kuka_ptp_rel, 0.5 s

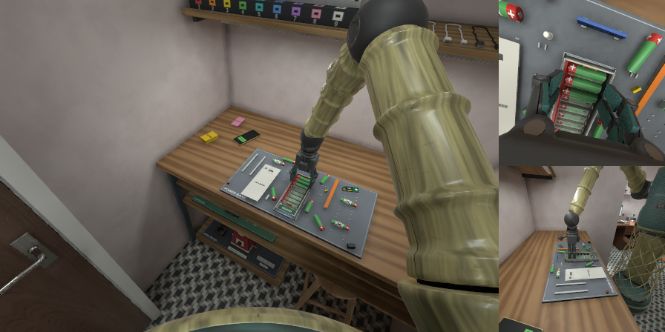R joints 117 4 -2 88 0 -28 30, 809 -287 55, 0 0 -100, -57 -82 0, 71. Torso joints 794. Base. Camera 132 -7 796, 72 -5 -69, -7 -100 0

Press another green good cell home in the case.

PTP_REL {A1 1.18, A2 -1.12, A3 -0.77, A4 1.91, A5 -0.07, A6 2.62, A7 0.71}
GRIP(70.0)
